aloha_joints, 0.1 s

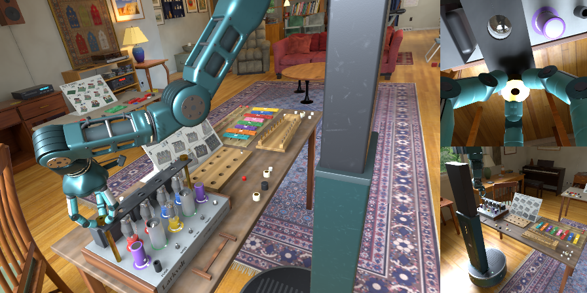R joints -59 35 59 -39 -102 -82, 383 368 212, -1 0 -100, -70 71 1, 19, tips 0 -16 151, 16 9 151, -17 10 152. Torso joints 842. Base. Camera -170 627 627, 50 -74 -45, -86 -50 -12
[-1.023, 0.614, 1.032, -0.686, -1.784, -1.431, 0.13, 0.000, -0.016, 0.151, 0.016, 0.009, 0.151, -0.017, 0.010, 0.152, 0.842, 0.000, 0.000, 0.000]

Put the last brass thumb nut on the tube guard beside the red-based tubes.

[-1.001, 0.749, 0.775, -0.574, -1.935, -1.021, 0.10, -0.001, 0.009, 0.137, -0.017, -0.006, 0.128, 0.017, -0.012, 0.123, 0.842, 0.000, 0.000, 0.000]
